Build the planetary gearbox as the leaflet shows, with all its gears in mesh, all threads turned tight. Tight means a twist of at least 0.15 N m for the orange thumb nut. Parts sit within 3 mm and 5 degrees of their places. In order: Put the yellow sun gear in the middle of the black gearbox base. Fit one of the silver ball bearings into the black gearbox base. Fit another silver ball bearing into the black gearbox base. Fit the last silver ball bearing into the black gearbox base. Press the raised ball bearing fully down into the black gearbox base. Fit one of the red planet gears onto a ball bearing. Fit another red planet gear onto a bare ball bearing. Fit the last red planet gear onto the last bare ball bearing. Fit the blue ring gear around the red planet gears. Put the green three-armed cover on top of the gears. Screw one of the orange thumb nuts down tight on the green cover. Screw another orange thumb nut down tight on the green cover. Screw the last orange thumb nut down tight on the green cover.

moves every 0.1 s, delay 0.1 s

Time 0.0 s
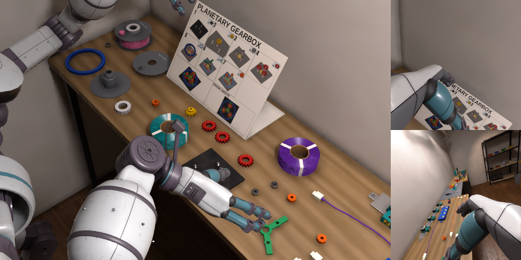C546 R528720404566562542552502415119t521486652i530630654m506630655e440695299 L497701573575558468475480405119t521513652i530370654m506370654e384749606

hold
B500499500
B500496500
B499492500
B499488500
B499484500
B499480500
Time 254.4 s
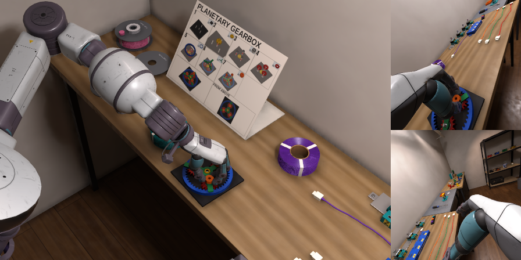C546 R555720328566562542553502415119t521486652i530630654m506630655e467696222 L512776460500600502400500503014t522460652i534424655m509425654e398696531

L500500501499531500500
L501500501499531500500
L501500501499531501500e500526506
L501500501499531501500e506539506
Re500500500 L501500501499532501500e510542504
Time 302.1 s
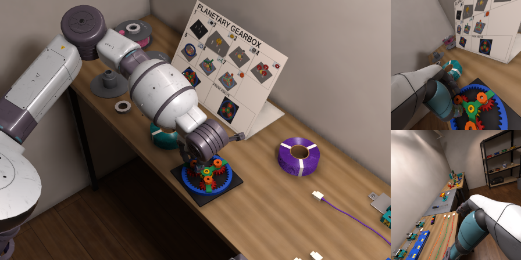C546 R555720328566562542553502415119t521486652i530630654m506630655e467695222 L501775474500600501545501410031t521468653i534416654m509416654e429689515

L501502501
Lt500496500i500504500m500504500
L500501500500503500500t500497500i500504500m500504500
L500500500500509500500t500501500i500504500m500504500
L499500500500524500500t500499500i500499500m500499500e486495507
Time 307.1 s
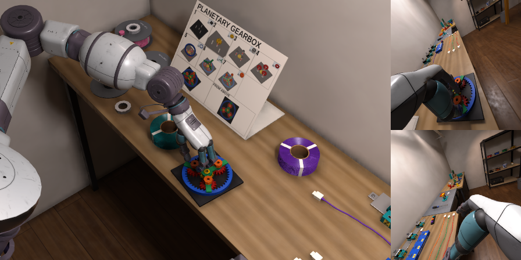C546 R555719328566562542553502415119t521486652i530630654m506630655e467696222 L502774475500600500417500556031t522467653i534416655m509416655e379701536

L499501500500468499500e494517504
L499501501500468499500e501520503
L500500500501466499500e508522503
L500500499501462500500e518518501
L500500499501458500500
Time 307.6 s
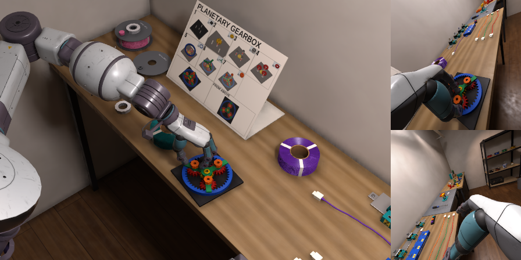C546 R555719328566562542553502415119t521486652i530630654m506630655e467696222 L501774475500600500400500502031t522467653i534416655m509416655e377709538

L500500499501454500500e539493493
L500500499501451500500
L500501498501448500500e559485483
L501502498501445500500
L501502499501443501500e566489474
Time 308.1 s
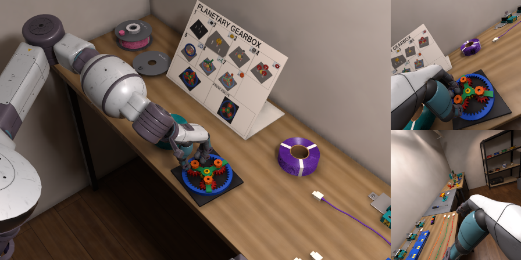C546 R555720328566562542552502415119t521486652i530630654m506630655e467696222 L501774474501600499431500427031t522467653i534416655m509416655e397707534

L501502498501443502500e561473469
L501500498501444502500e554454462
L501498499502444502500e546450460
L500497500502455502500e532467470
L500497500501476502500
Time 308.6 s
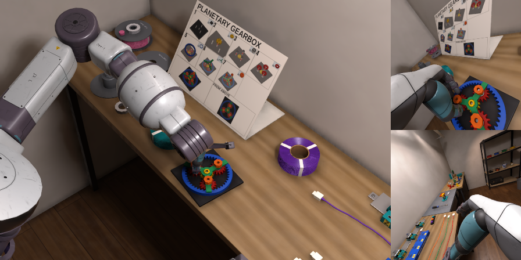C546 R555720328566562542552502415119t521486652i530630654m506630655e467696222 L501775474502600500525499403031t522467653i534416655m509416655e425692519

hold
hold
hold
L500500499500511500500
L501501500500520500500t500499501i500503500m500502500e490497505
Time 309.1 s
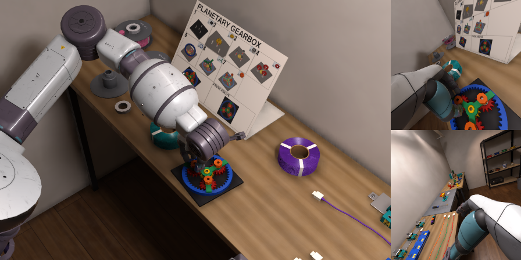C546 R555720328566562542553502415119t521486652i530630654m506630655e467696222 L501775474500600501545500411031t522467653i534416655m509416655e429689516

L500502501500520500500t500496501i500506500m500505500
L499502501500515500500i500507500m500505500
L500502500500513499500t500494500i500506500m500506500
L500502500500512499500t500497499i500502499m500501499
L500501500500510500500t500493498i499504499m500502499
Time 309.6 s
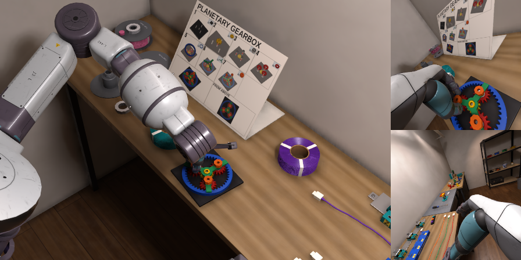C546 R555720328566562542553502415119t521486652i530630654m506630655e467696222 L501775474500600501516501401021t522463654i534422655m509422655e424689518

L499500500500511500500t501491497i499505498m500503498e493496502
L499500500500524500500t500493498i499504499m500502499
L499500500500540500500t500493498i499505498m500503499
L499500501500551500500t500492498i499506498e450521530
L499500502500555499500t500490497i499507498m500504499
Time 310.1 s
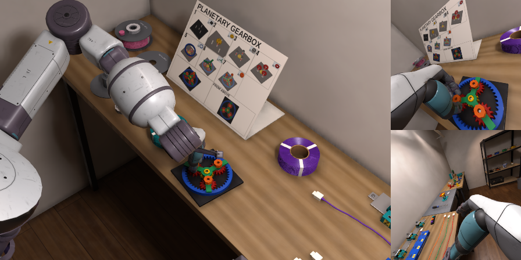C546 R555720328566562542553502415119t521486652i530630654m506630655e467696222 L502776474500600501478501403016t522460653i534423655m509424653e415689523

L499500502499555499500t500488497m500505498e435525529
L499500501499553499500t501485496i499508498m499505498
L499500501499549499500m499505498e445518517
L500500501499545499500t501485496i499509498m499506498
L500500501499541500500i498510497
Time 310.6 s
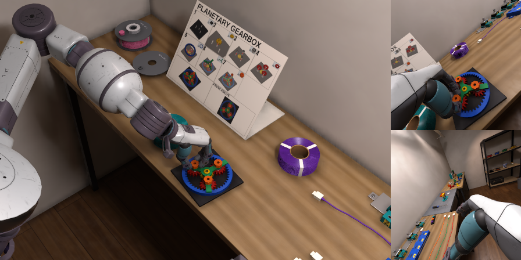C546 R555720328566562542553502415119t521486652i530630654m506630655e467696222 L501776474500600502408500461015t522459653i534423655m508424653e387700535

L500500501499538500500e476509505
L500501501498535500500
L501500501498533500500
L501500501499532500500e499517503
L501500500499533500500e504526504
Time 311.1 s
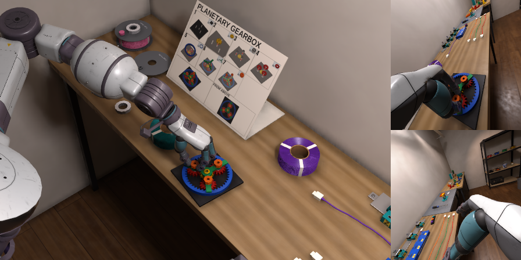C546 R555720328566562542553502415119t521486652i530630654m506630655e467696222 L501776474500600501404500527014t521459653i534424655m508425653e377704537

L501500500499533500500e508531504
L501500500499533500500
L501500500500536501500
L501500500500539501500
L501500500500543501500
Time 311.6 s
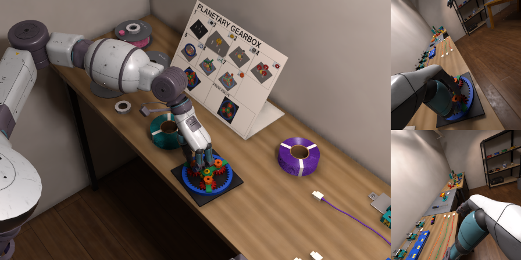C546 R555720328566562542553502415119t521486652i530630654m506630655e467696222 L502776475501600501436500577014t522459653i533424655m508425653e382716538

L502500500500549501500t501487496i499508498e547505490
L502500499501554501500
L502500499501557501500e558500482
L501500498501558502500t500488496e560498478
L502500498502558502500m501504498e555490476
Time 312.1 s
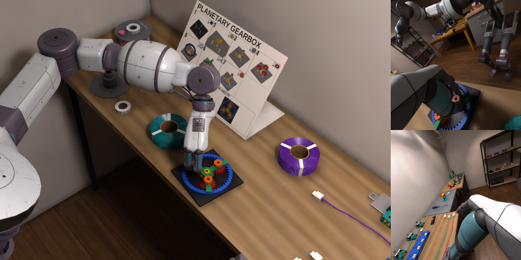C546 R555720328566562542552502415119t521486652i530630654m506630655e467695222 L502776475502600499519500598014t522460653i534424655m508425653e405719533

L501500498502557501500t500492498i499504499m500503499
L501500498503557501500t500498500i500501500m500501500e545486475
L501499498503551501500t500501500i500499500m499499500e536471476
L501495498503530501500i500499500e521466483
L500493499502504501500i500499500m500498500e504472492
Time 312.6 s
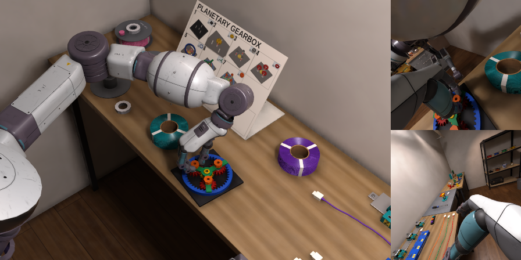C546 R555720328566562542552502415119t521486652i530630654m506630655e467696222 L502776474501600499593499537017t522461653i534423655m508425654e428713522

L500496501501474500500t499500500m500498500e489485504
L500498503501454500500t500503500i499497499m500496500e474498515
L499499503500444500500t500506500i499493499m500494500
L498500502499442500500i499493499m501494501
L498500502499442499500i500496500e446506525
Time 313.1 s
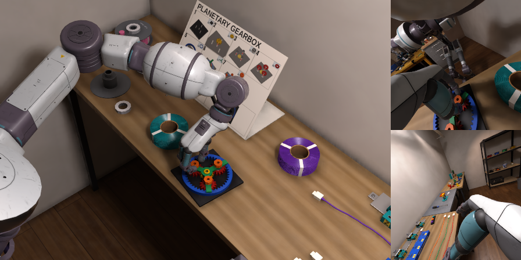C546 R555720328566562542553502415119t521486652i530630654m506630655e467696222 L503774474500600501567499574024t521464653i534419655m508421653e421707525

L499499502499443499500i500500501e443500522
L498499501499443499500i500502500e441497519
L498500500498444499500
L498499500498450498500e449495511
L498499500499456498500
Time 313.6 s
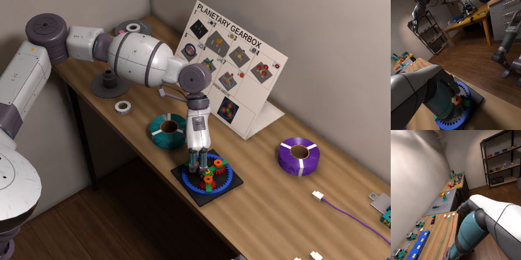C546 R555720328566562542553502415119t521486652i530630654m506630655e467696222 L502775475499600501472498596031t521468653i533417655m509417654e394707535

L499500500500460498500e467487503
L499500499500464498500
L499500499499468499500
L499500500499469499500e486498501
L499501500500469499500e491506502
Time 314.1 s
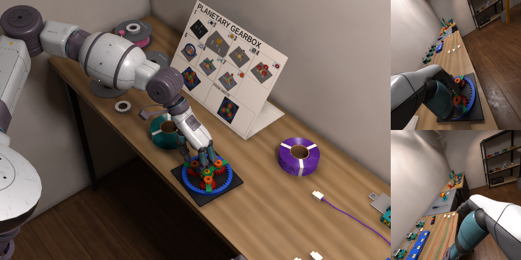C546 R555720328566562542553502415119t521486652i530630654m506630655e467696222 L501774474500600500417500556031t521468653i533417654m509417654e379701536

L499501500501469499500e496515503
L499501500501468499500e501518503
L500501500501467499500e506518503
L500500500501464499500
L500501499500461500500
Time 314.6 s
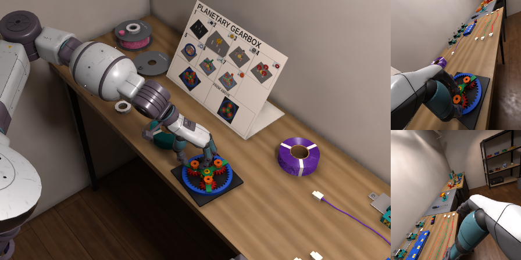C546 R555720328566562542553502415119t521486652i530630654m506630655e467696222 L501775474500600500400500503031t521468653i533417654m509417654e377708537

L501500498501458500500
L501501499501454500500e546487489
L501501499501449500500e556484484
L501500499501446500500e562484479
L501500499502449500500
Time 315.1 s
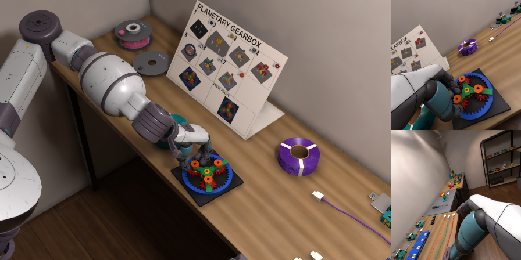C546 R555720328566562542552502415119t521486652i530630654m506630655e467696222 L501775474501600499428500431031t521468653i533417654m509417654e396704534

L500500499503468501500
L500500499502488501500
L499500500501498501500
hold
L500500500t500498500i500501500m500502500
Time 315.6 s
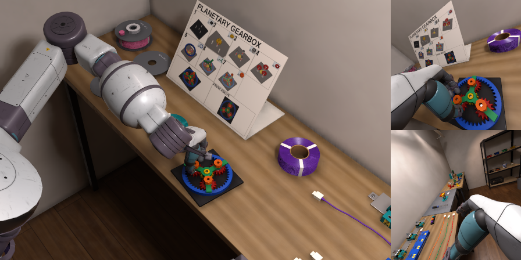C546 R555720328566562542553502415119t521486652i530630654m506630655e467696222 L501775474501600500468501405031t521468653i533417654m509417654e412702528

Lt500495500i500505500m500505500
L501501500t500492500i500508500m500509500
Lt500490500i500510500m500505500
Lt500496500i500505500m500505500
L499500500500503501500t500498499i500501499m500501499e498497500
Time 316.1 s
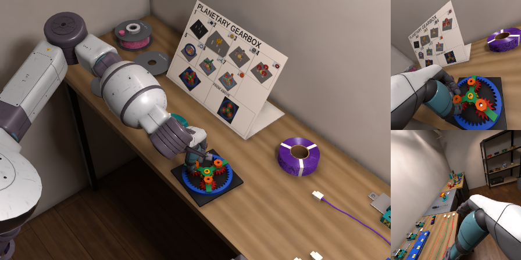C546 R555720328566562542553502415119t521486652i530630654m506630655e467696222 L501776474500600501468501405018t521462653i534423655m509424655e412702528

L499501500500509501500t501490497i499505498m500505498e491496503
L499501501500524500500t502482494i498509497m499507497
L499501501500539500500t501481494i498510497m499508497e457508517
L499500502500548500500t501481494i498511497m500509497
L499500502500550500500m500508497e442514519
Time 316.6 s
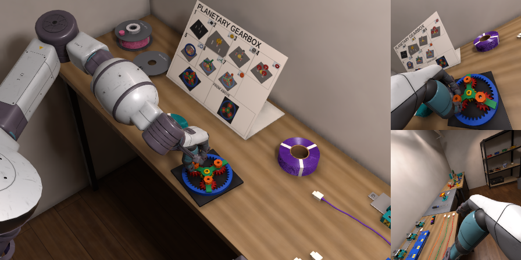C546 R555720328566562542553502415119t521486652i530630654m506630655e467696222 L501776474499600501440501420014t522459653i534423655m508426654e403702531

L500500501499549499500
L500500501499546499500e456509509
L500500501499542499500e465504506
L500500501499538499500
L500500501499535500500
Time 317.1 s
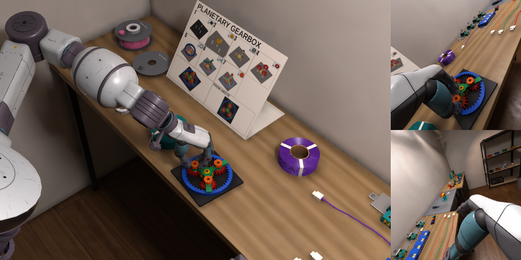C546 R555720328566562542553502415119t521486652i530630654m506630655e467696222 L501776474500600503400500491014t522459653i534424655m509426654e380707537

L500500501499534500500e492502501
L500500500499533500500
L501500500499533500500e505511501
L501500500499532501500e511522502
L501501501500529501500
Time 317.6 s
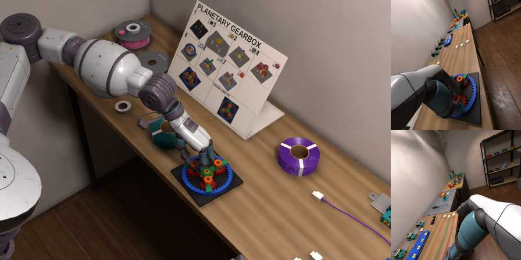C546 R555720328566562542553502415119t521486652i530630654m506630655e467696222 L501776475502600502413500550014t522459653i534424655m509426654e377710538

L501503500500526500500
L501503500500524500500
L500504500500523501500
L501504500500523501500
L501503500501524501500
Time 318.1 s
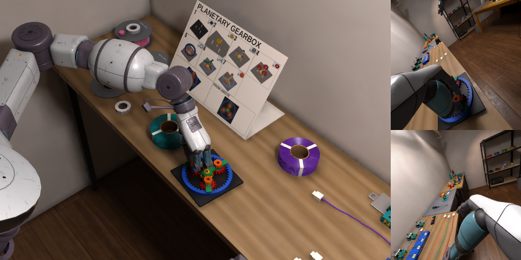C546 R555720328566562542553502415119t521486652i530630654m506630655e467696222 L502776475502600500445501584014t522459653i534424655m508427654e384717538

L500503500501524501500e522502496
L500504500501524501500
L500503500501524501500t498481494i498511496m500505498
L500503500501524501500e526499493
L500503500501524501500
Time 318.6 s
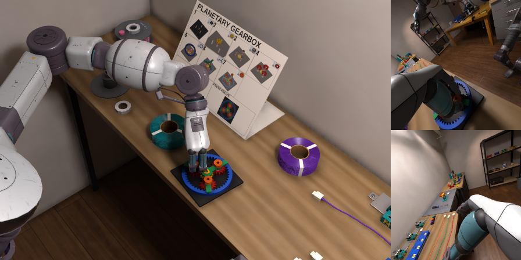C546 R555720328566562542553502415119t521486652i530630654m506630655e467696222 L502776475502600500484501599014t525460653i533423655m508428653e395719536

L500503500501522501500t495481493i499513496
L499503500501515501500
L499503500
Lt493481494
hold
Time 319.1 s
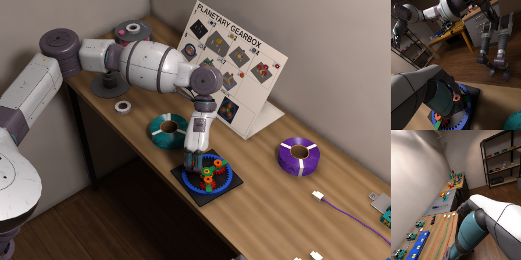C546 R555720328566562542553502415119t521486652i530630654m506630655e467696222 L503776475502600499513501599014t526459653i534422655m508429653e404719534

Lt494486496i498510497m500503499
L498501500502501501500t498495499i499503499m500501500
L498498500502501502500t500500499i501500500m501500500
L498497500502500502500i501500500m500499500
L499496500501497501500t499500500i500499500
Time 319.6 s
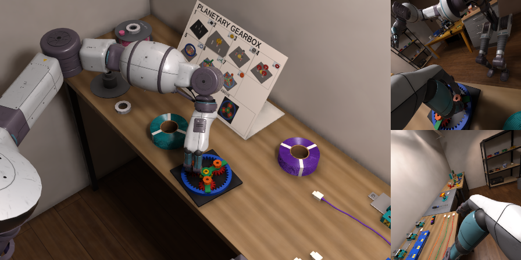C546 R555720328566562542553502415119t521486652i530630654m506630655e467696222 L502776474500600501514499599016t527461653i534421655m508428654e404719533

L499496500t499500500m500499500
L499497500500497500500t500502500i499497500m500497500
Lt498507500i499494500m500490500
Lt497507500i500495499m501487500
Lt496504500i500498499m501491500
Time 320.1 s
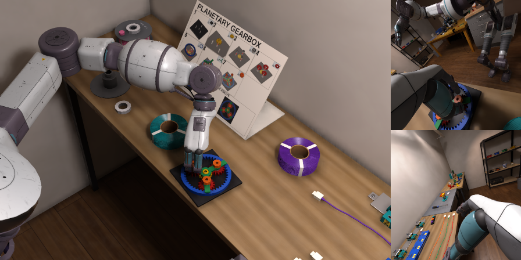C546 R555720328566562542553502415119t521486652i530630654m506630655e467696222 L502775474500600501509499600026t525465653i533417655m508421654e403718534

Lm501497501
L500498500t498502500i500499500m500499500
L500486500501500499500i500498500m500499500e498492500
L499472499502500496500m500499500e493485501
L495460498504500490500e482484504
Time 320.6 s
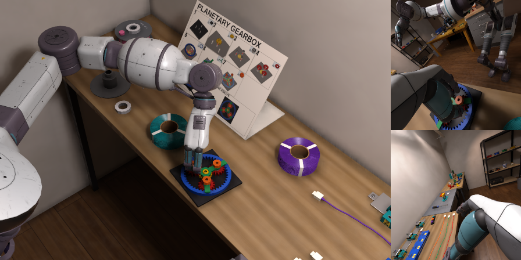C546 R555720328566562542553502415119t521486652i530630654m506630655e467696222 L502771475501600502509498600035t522469653i534414654m509414654e403717534

L490457497506500485500e473485506
L481458495507500482500e462486508
L474464492507501481500e456488508
L469476491507501481500
L469488491507500481500
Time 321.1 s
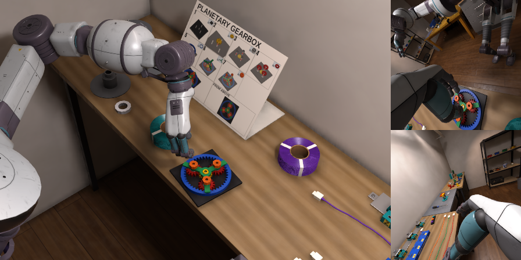C546 R555720328566562542553502415119t521486652i530630654m506630655e467696222 L495751472529595514507483598036t522470653i534414654m509414654e388709536

L473497492507500481500
L480500494506500483500
L489501496504501489500
L496501498
L500501500
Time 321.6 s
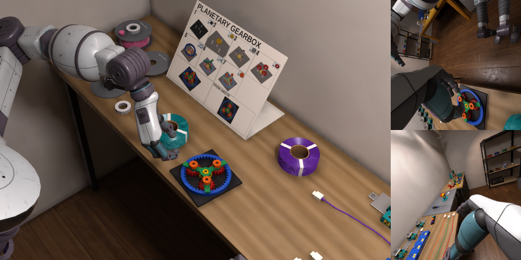C546 R554719328566562542553502415119t521486652i530630654m506630655e467696222 L485748469554581523501471596036t522470653i534414654m509414654e367713539

hold
hold
hold
hold
hold
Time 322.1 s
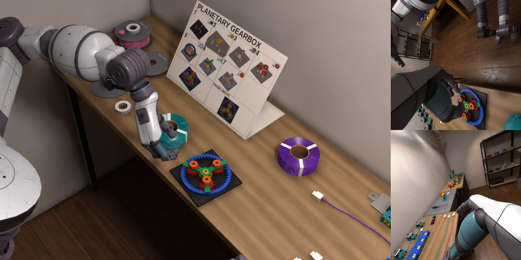C546 R555720328566562542553502415119t521486652i530630654m506630655e467696222 L485749469553581523502472596036t522470653i534414654m509414654e366713539

hold
hold
hold
hold
hold
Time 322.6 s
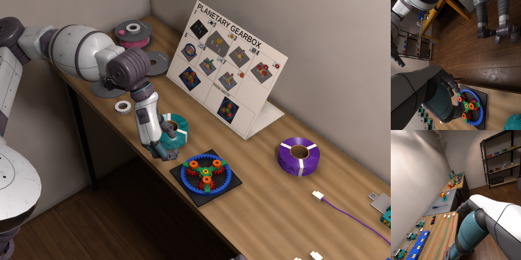C546 R555720328566562542553502415119t521486652i530630654m506630655e467696222 L485749469553581523502472596036t522470653i534414654m509414654e366713539

hold
hold
hold
hold
hold
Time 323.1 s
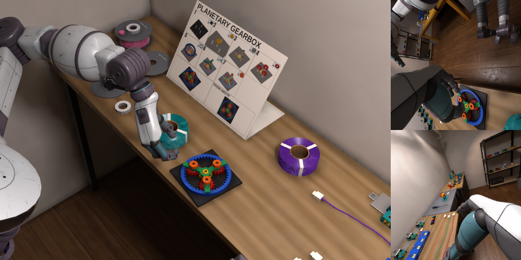C546 R555720328566562542553502415119t521486652i530630654m506630655e467696222 L485749469553581523502472596036t522470653i534414654m509414654e366713539

done
